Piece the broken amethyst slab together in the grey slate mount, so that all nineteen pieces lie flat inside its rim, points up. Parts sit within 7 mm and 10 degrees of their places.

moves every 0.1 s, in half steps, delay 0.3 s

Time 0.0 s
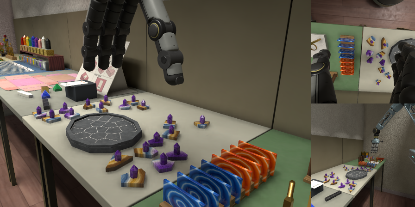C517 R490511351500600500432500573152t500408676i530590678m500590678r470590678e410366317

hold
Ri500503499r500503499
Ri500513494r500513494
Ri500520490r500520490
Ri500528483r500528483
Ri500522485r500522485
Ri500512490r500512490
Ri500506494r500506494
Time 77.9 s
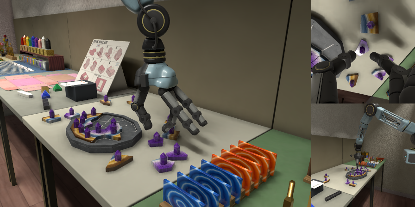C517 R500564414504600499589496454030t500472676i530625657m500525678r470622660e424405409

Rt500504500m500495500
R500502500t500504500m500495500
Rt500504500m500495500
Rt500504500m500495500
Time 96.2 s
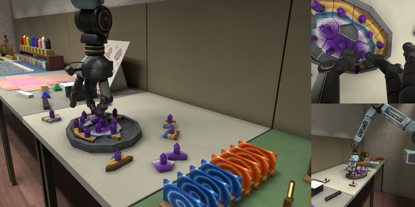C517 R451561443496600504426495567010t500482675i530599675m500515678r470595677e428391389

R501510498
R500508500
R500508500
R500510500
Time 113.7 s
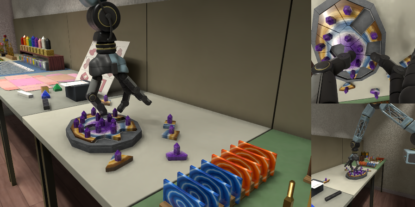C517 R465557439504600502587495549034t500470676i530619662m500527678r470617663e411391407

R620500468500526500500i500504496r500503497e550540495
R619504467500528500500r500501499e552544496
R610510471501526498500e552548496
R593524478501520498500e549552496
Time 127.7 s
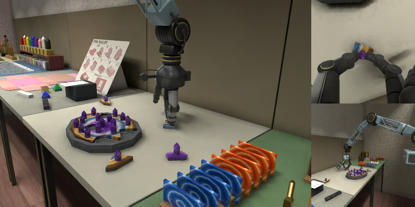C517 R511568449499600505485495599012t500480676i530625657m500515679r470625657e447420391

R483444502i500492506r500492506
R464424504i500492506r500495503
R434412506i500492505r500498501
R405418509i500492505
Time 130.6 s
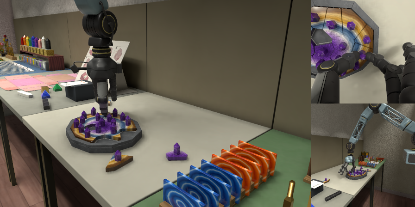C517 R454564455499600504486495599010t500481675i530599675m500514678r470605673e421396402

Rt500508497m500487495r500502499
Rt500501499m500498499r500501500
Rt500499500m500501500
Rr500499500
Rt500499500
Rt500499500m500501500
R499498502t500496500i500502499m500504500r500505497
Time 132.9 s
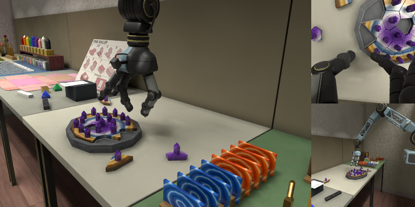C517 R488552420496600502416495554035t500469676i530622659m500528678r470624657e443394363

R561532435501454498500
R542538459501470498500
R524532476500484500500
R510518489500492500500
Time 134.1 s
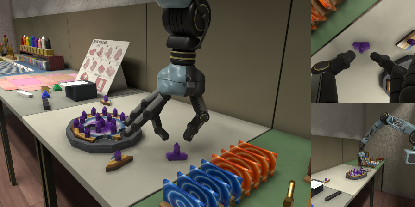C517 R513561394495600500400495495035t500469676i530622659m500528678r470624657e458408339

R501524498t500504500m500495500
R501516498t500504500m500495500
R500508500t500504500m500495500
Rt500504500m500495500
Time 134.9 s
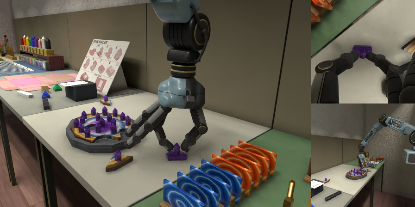C517 R513568394495600500400495495016t500478675i530621660m500517678r470624657e461413341

R497488501t500509496i500499501m500484493r500495504
R495474502500504500500t500513495i500494505m500478490r500493506
R481446510501514498500i500492506m500480491r500492506
R462426521500526500500t500514495i500491507m500479491r500492506
R435422534500546500500i500493505m500480491r500492506
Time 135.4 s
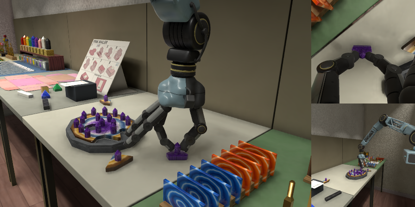C517 R513567394495600500400495495011t500479676i530622660m500514678r470623658e460413341

R413434545500562500500i500492505r500492505
R396458556500574500500i500493504r500492505e432426570
R388480559499578502500i500494504r500492505e432440582
R390494560499578502500i500493504r500492505e436452584
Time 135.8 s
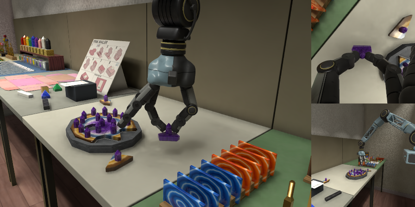C517 R505554398496600501401496515010t500480675i530612667m500513678r470613666e452400343

R393496557501576503500r500492504e436460579
R398498553502574501500i500497502r500491504e435466577
R404500549500570500500i500497501r500493503
R411500546499566502500
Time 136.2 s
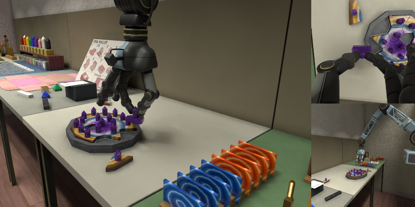C517 R483549410497600503425496566010t500480675i530604672m500513678r470604672e438386360

R421498543499568502500i500499500
R429498537499572502500i500497501
R445498528500578500500
R464500517500582500500
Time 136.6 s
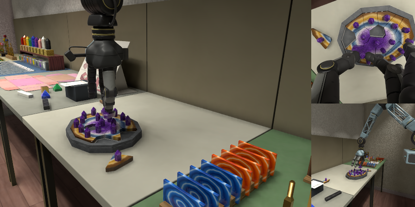C517 R462548421499600505468495595010t500481675i530599675m500513678r470595675e424379376

R482500509500584500500i500497501
R495500504500584500500
R500498500500586500500
R501498498500586500500
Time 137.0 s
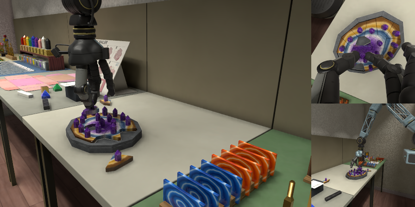C517 R450548427501600504525495597010t500481675i530596676m500513678r470595676e411377388

R501500498500586500500
R500500500500586500500
R500500500498584499500
R500498500499584497500
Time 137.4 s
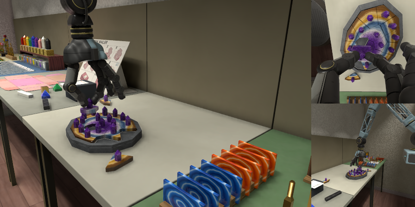C517 R449548428503600503578496563010t500481675i530594676m500513678r470595676e403377396

R500498500499586497500
R500500500500586500500
R500500500500586500500
R501500498501586498500e454522546
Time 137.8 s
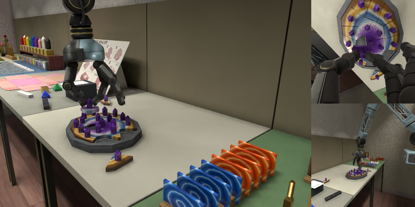C517 R449548428504600500600496504010t500481675i530594676m500513678r470595676e394379405

R498504499499584497500
R500514500498580499500
R502530501500570500500
R503548499500556500500
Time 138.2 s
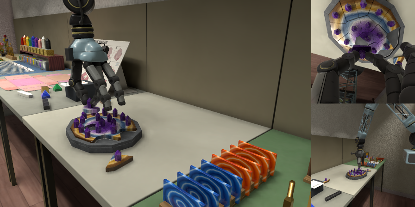C517 R450548428503600498582496443010t500481675i530594676m500513678r470595676e385383414

R499548497500536500500
R498536499501518498500
R499518497501508498500
R499506497
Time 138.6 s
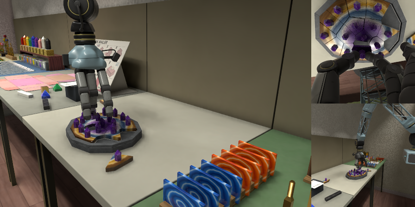C517 R450554428502600496543496410010t500481675i530594676m500513678r470595676e382391423

hold
hold
R500498500500500500500
R500502500
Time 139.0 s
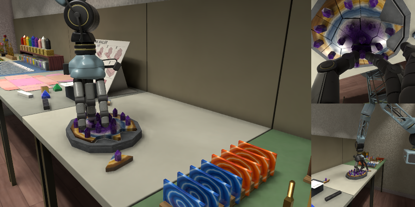C517 R449560427502600496534496406010t500481675i530594676m500513678r470595676e384395425

R499506502
R499510502
R500510500
R500512500502500501500
R498512499
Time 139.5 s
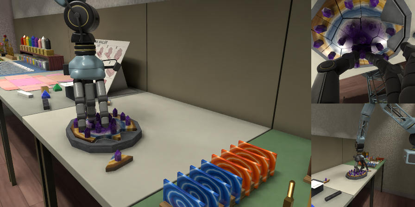C517 R449560428502600496534496406010t500481675i530594676m500513678r470595676e384395426

R498512499
R500510500
R501508498
hold
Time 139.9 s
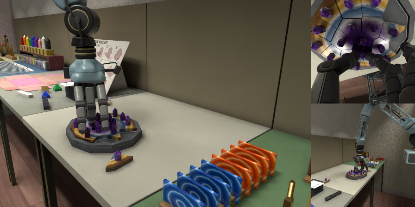C517 R449563428501600497534496406010t500481675i530594676m500513678r470595676e386396426

hold
R500502500
hold
Rt500507498m500489496
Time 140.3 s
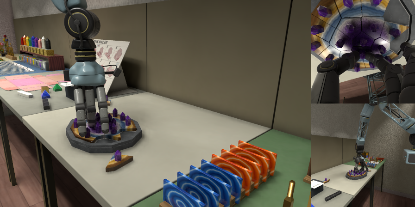C517 R449564428501600497534496406010t500480675i530594676m500513678r470595676e387397426

R500500500t500499500m500499500
Rm500501500
hold
Rt500499500m500500499
Ri500502499m500501500r500502499
R500498500t500495500i500504498m500505500r500504498
R500496500t500490500i500515492m500512500r500516491
R502488501t500490500i500517491m500512500r500520489
R501478503t500494500i500516490r500517490
R498464517500502500500t500498500i500514490r500515490
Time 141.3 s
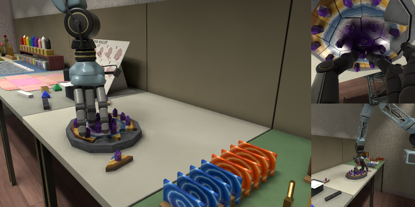C517 R449564428501600497534496406016t500477676i530596676m500517678r470596675e387397426

R496452538i500513491m500501500r500510492
R495454570500504500500t500501500r500507494
R494470598500506500500i500506496
R493488621498508499500
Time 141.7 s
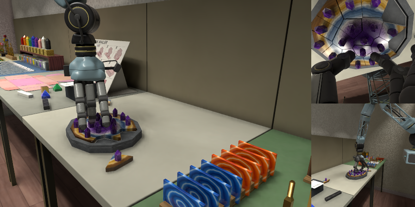C517 R449560429501600497533496406036t500469676i530614665m500528678r470617663e384395425

R493496634498510499500r500503497
R490500637500510500500
R491500638502508501500i500502498
R491500638502508501500i500502498r500503497e474562541
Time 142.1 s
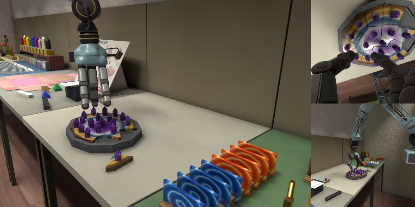C517 R448553448501600496529496404035t500470676i530625657m500528678r470620661e372397431

R491500639503508499500
R490502637503508499500r500503497
R492502633503510499500i500503497r500503497
R494514619503508499500r500503497
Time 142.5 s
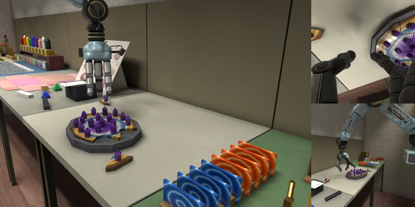C517 R446552477500600495523495403035t500470676i530623659m500528678r470619662e365410441

R494530598503506499500
R498538569504504502500r500505496
R500534538r500506495
R501522516504502500500
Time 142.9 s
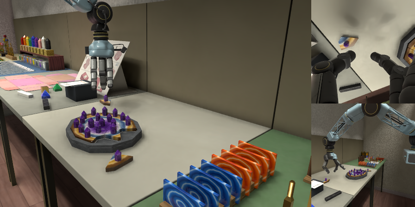C517 R443553505501600495516495401035t500470676i530623659m500528678r470616664e364426448

R500510504r500505496
Rr500505496
R503500499500500500500r500505496
Rr500504497
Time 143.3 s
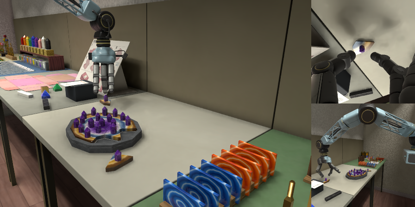C517 R443560515500600495514495401035t500470676i530623659m500528678r470618663e367436451

hold
R501504498t500503500i500502498m500497500
R502514496500498500500t500505500m500495500
R499526497500496500500m500495500
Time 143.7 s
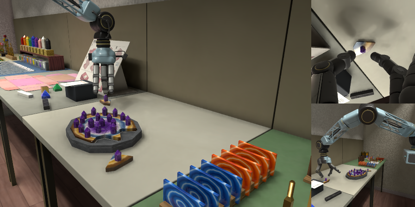C517 R443560516500600496514496401035t500470676i530623659m500528678r470623658e367436451

R499534497t500505500m500495500e501524507
R501532498t500505500m500495500
R501524498t500505500m500495500
R500512500t500505500m500495500
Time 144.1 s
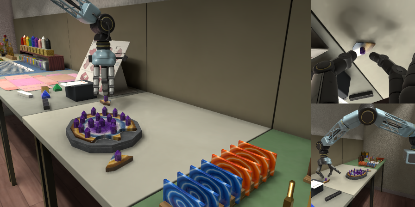C517 R443563516500600496515496401028t500473676i530622660m500524678r470624658e368437451

Rt500505500m500495500
Rt500505500m500495500
Rt500505500m500495500
Rt500504498i500502498m500492497r500499500
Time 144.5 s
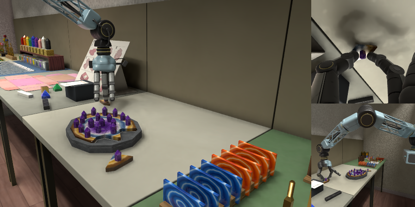C517 R443568515500600496515496401018t500478676i530622660m500520678r470624658e368441452

Rt500509496i500498501m500484493r500496503
R501494498t500513494i500495504m500478489r500493506
R501482498i500493506m500479490r500493505
R503460490500496500500t500514494i500494504m500478490r500494504
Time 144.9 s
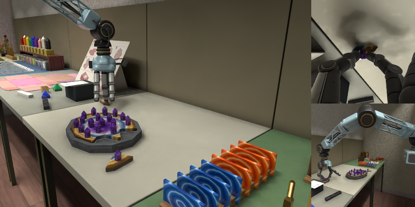C517 R443569516500600496515496401011t500481676i530621660m500516678r470622660e368441452

R506436476500492500500i500496503r500495504
R509418453500488500500i500496502r500492505
R514414426500480500500i500495503r500492505
R520426402499474502500r500495503e493404462
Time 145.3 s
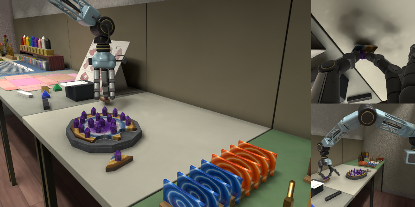C517 R443563514500600496517496402010t500482675i530611668m500515678r470612667e367438451

R525448382497468501500i500494503r500495503
R526474372497466501500
R525490369497464501500i500494503
R526498367498464499500i500494503
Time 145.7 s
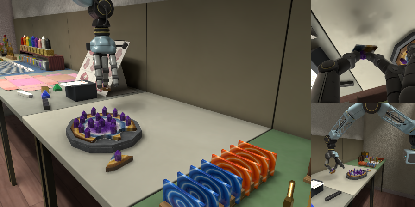C517 R447547497501600497532497405010t500482675i530606671m500515678r470604672e366419445

R525500371498466499500
R525500371497466501500i500495502r500499500
R525498369497464501500e548450446
R525498369499464502500e552452444
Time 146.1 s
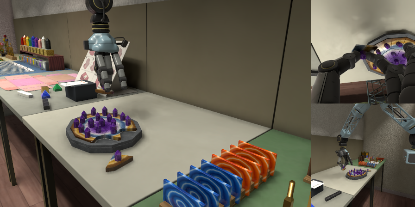C517 R452545469503600497556496417010t500482675i530599675m500515678r470601674e371402435

R525498369499466502500i500499500r500497501e556454439
R525500371499466502500
R526504372498466499500r500496502
R523512383498468499500
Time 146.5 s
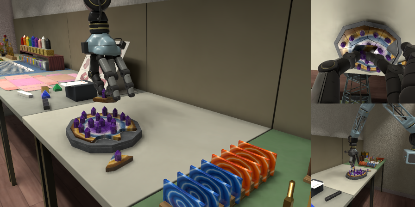C517 R458545442503600498576497435010t500482675i530595676m500515678r470600674e381390423

R518528401499474502500
R514544426499480502500
R510560451500488500500
R504556475500494500500
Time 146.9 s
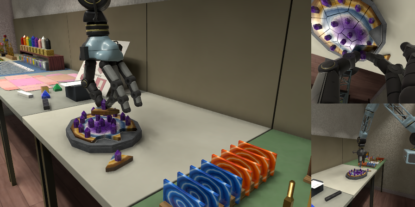C517 R462547419504600499588496453010t500482675i530594676m500515678r470596676e395382408

R500540491
R498522499
hold
hold
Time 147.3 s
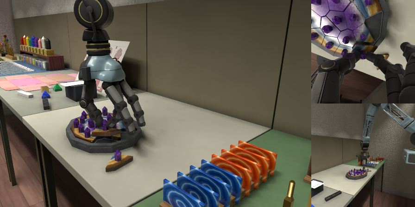C517 R465558407503600499593497463010t500482675i530594676m500515678r470596676e409386402

hold
R502500501
R503504504499500497500
R503508504
R499510502
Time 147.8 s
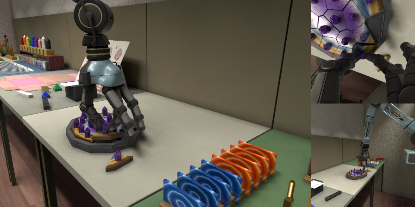C517 R464561407503600499593496462010t500482675i530594676m500515678r470596676e411388403

R500510500
R500508500
R500508500
R500508500
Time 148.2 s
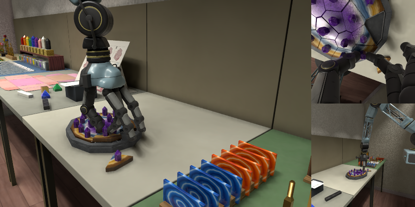C517 R465562408504600499593495463010t500482675i530594676m500515678r470596676e412389404

R501508498
hold
hold
hold
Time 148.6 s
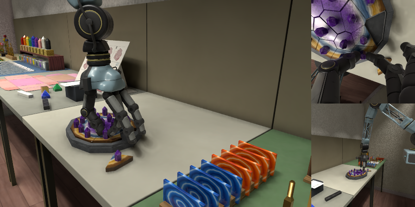C517 R465564408505600499593495463010t500482675i530594676m500515678r470596676e413390404

hold
R500500500t500510496m500484493r500499500
Rt500503499m500494498
Rt500499500m500501500r500501500
Rr500501500
R500500500t500499500
Rt500499500m500500499
R500498500t500497500i500502499m500503500r500502499
R500494500500502500500t500492500i500511494m500508500r500510494
R501482498500504500500t500489500i500517491m500511500r500516490
R504470493500506500500t500492500i500522487m500508500r500516490
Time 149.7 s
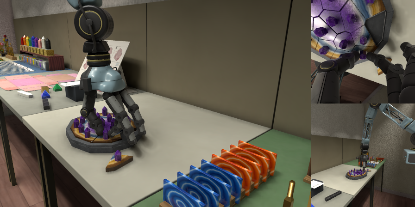C517 R465564407505600499593495463014t500480676i530594676m500518678r470596676e413390404

R512458477500520500500i500517489r500518488
R521452459500536500500i500512491r500514490
R532466438500556500500i500508494
R539488426500568500500r500504497
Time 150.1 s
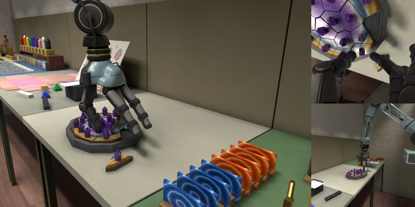C517 R465561407505600499592495460032t500471676i530610668m500527678r470609668e411388404

R539518430499566502500r500502498
R533534441500554500500i500501499e540540510
R520538461500536500500
R511530479500518500500
